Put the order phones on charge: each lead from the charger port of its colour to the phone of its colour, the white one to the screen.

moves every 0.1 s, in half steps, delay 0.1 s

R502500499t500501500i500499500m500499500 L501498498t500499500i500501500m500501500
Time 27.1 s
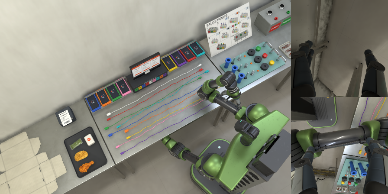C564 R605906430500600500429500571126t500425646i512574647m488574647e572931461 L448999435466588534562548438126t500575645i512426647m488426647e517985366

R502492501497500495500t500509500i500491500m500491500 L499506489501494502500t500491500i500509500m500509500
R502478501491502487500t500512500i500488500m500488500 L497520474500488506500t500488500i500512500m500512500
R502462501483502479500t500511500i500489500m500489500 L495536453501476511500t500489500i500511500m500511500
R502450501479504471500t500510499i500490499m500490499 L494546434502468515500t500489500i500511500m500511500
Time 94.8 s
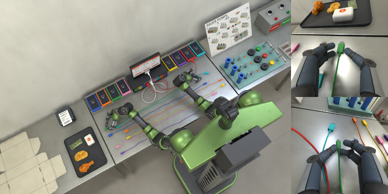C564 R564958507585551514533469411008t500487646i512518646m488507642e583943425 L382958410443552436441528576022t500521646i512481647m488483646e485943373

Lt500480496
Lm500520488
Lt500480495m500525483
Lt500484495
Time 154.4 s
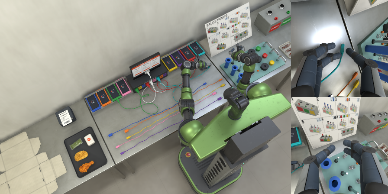C564 R631903534513552584596473502020t500481645i512517646m488518646e634944446 L583956532554577534583445491023t500529646i512481647m488498640e533918428

Lt500498500
Lt500492502
Lt500490502
Lt500493501
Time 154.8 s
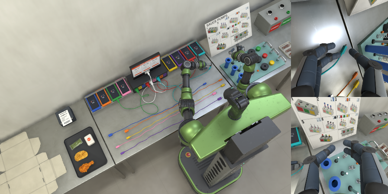C564 R631903534513552584596473502020t500481645i512517646m488518646e634944446 L583956532554577534583445491025t500531645i512481647m488496640e533918428

hold
hold
hold
L500496494507504504500
L500494492514506508500
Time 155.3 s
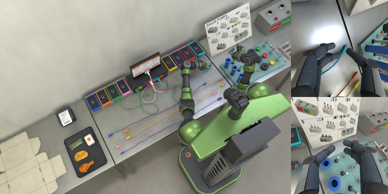C564 R631903534513552584596473502020t500481645i512517646m488518646e634944446 L583956532554577534583445491020t500526646i512481647m488496640e533919428

L502490486525510513500
L503488482532510517500
L504490480536512520500
L504492480536512520500
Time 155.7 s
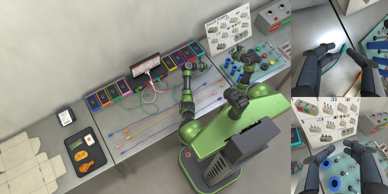C564 R631903534513552584596473502020t500481645i512517646m488518646e634944446 L583955530550575543587455478020t500526646i512481647m488496640e534923424

L503496482536514520500
L503498482536514520500
L501500482536514520500
L501500482536512520500
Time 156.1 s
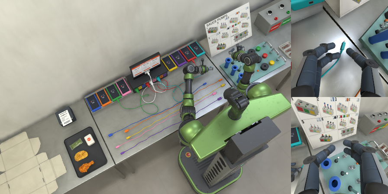C564 R631903534513552584596473502020t500481645i512517646m488518646e634944446 L583954528545570556589473463020t500526646i512481647m488496640e535929418

L502500480536512520500
L504500480536512520500
L503500482536514520500
L502502484534514520500
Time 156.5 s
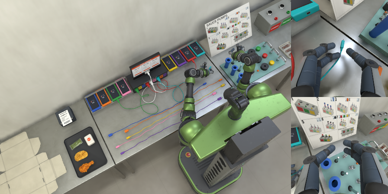C564 R631903534513552584596473502020t500481645i512517646m488518646e634944446 L584954525541562567588493453020t500526646i512481647m488496640e536934412

L500502485528510518500
L499500487521508512500
L500500492512504508500
hold
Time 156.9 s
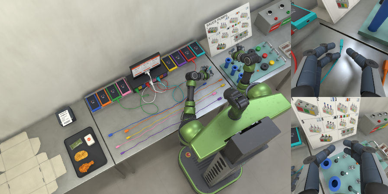C564 R631903534513552584596473502020t500481645i512517646m488518646e634944446 L584955523540554574584510447020t500526646i512481647m488496640e536938407

hold
L499498498
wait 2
L499506498
L501514498
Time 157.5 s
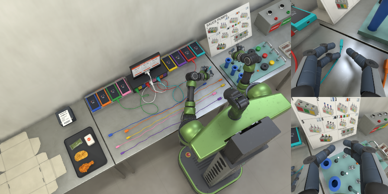C564 R631903534513552584596473502020t500481645i512517646m488518646e634944446 L584955523539554575584512447020t500526646i512481647m488496640e536938406

L501518498
L501514498
hold
L501500496
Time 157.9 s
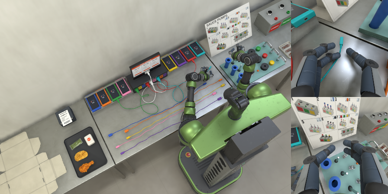C564 R631903534513552584596473502020t500481645i512517646m488518646e634944446 L584958523539554575584512447020t500526646i512481647m488496640e536938406

L502498494
L503498490
L505498489
L505498489
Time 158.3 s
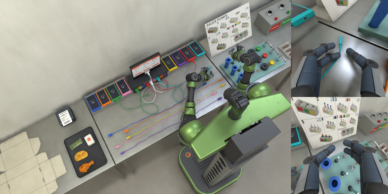C564 R631903534513552584596473502020t500481645i512517646m488518646e634944446 L584958522539554575584512447020t500526646i512481647m488496640e536939405

hold
hold
hold
L498498499
L498498501
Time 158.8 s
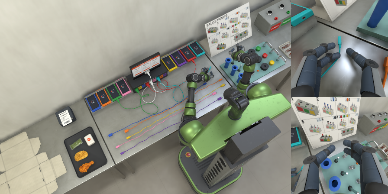C564 R631903534513552584596473502020t500481645i512517646m488518646e634944446 L585958521539554575584512447020t500526646i512481647m488496640e536939404

L497500503
L495500503
L495500503
L495498503
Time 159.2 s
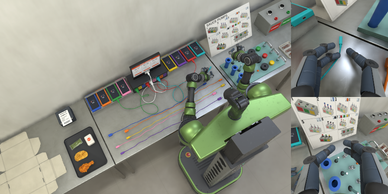C564 R631903534513552584596473502020t500481645i512517646m488518646e634944446 L585958522539554575584512447020t500526646i512481647m488496640e536939405

L497498503
hold
hold
hold
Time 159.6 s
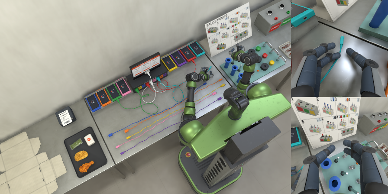C564 R631903534513552584596473502020t500481645i512517646m488518646e634944446 L584958523539554575584512447020t500526646i512481647m488496640e536938406

L499494498t500497500i500502500m500487507
L499488498t500495500
L499482498t500495500
L499482498502502501500t500495500
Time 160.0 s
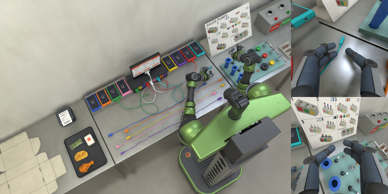C564 R631903534513552584596473502020t500481645i512517646m488518646e634944446 L584957523539554575584512447021t500523646i512483647m488486646e536938406

L499486498500506506500t500495498i500504499m500504499
L499492498499514512500t500497500i500500499m500499500
L499494498499522518500i500499500
L497496497498528522500
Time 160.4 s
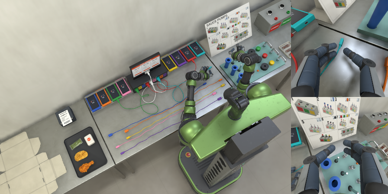C564 R631903534513552584596473502020t500481645i512517646m488518646e634944446 L584955523541556572581515443016t500518645i512485646m488486646e536937407

L497496497497532526500
L497496497497532526500
L497496497498534529500
L497496497498534529500
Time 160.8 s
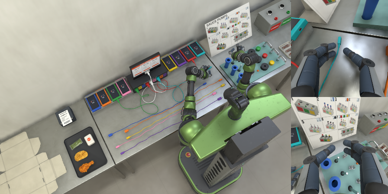C564 R631903534513552584596473502020t500481645i512517646m488518646e634944446 L584955522545563564565526429018t500518646i512483646m488484646e537932414

L497496497496534528500
L499496496496532528500
L499496496496532528500
L499496496498532529500
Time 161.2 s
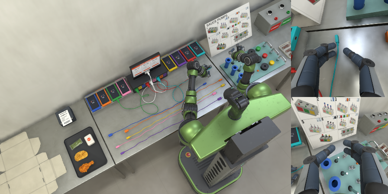C564 R631903534513552584596473502020t500481645i512517646m488518646e634944446 L583955522545572553544534417018t500518646i512483646m488484646e538925422

L499494498498532529500
L499496498497532526500
L499496498498526522500
L499496496498520516500
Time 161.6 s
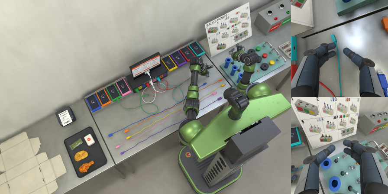C564 R632903534513552584596473502020t500481645i512517646m488518646e634944446 L583955522542580544521538410018t500518646i512483646m488484646e541917428

L499498496499512510500
hold
hold
L499498498
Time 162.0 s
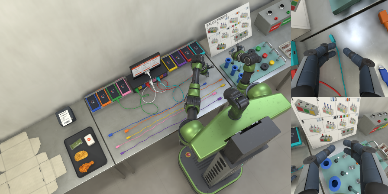C564 R631903534513552584596473502020t500481645i512517646m488518646e634944446 L583955521540582540512539409018t500518646i512483646m488484646e543913431

hold
Lt500493500m500505500
hold
hold
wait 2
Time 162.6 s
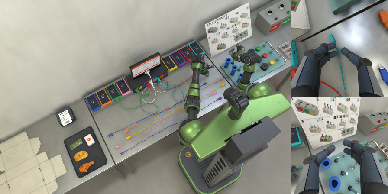C564 R631903534513552584596473502020t500481645i512517646m488518646e634944446 L583955521540582540512539409010t500512646i512483646m488488647e543913431

hold
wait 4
L503502511500506500500
L508506525499510498500
L506510523499510498500
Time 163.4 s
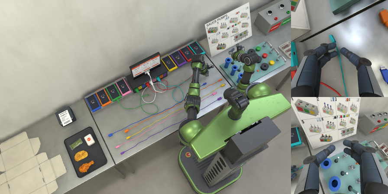C564 R631903534513552584596473502020t500481645i512517646m488518646e634944446 L583955523541582539510539408008t500511646i512483646m488488646e543913431

L503516511
L500516500
L499512496
hold
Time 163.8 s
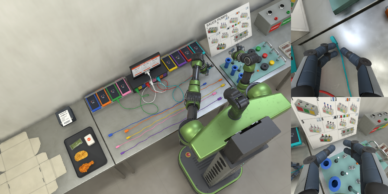C564 R631903534513552584596473502020t500481645i512517646m488518646e634944446 L584958525543582537507538408008t500511646i512483646m488488646e544906435

hold
hold
Lm500509496
Lt500489495m500514492
Lt500486494m500513493
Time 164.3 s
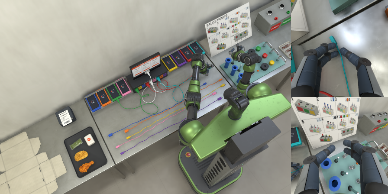C564 R632903534513552584596473502020t500481645i512517646m488518646e634944446 L584958525543582537507538408005t500509645i512483646m488492645e544906435

hold
hold
hold
hold
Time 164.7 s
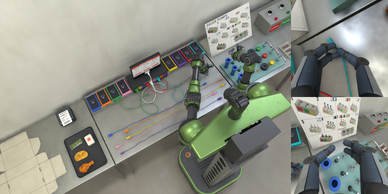C564 R631903534513552584596473502020t500481645i512517646m488518646e634944446 L584959525543582537507538408000t500502642i512483646m488495643e544906435

hold
hold
L499494498
L499490498
L499484498
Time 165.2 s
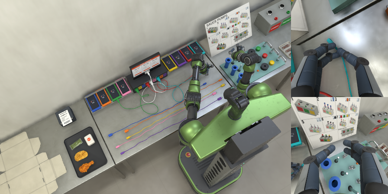C564 R631903534513552584596473502020t500481645i512517646m488518646e634944446 L584959525543582537507538408000t500502642i512483646m488495643e544906435

L499484498
hold
L501492496
hold
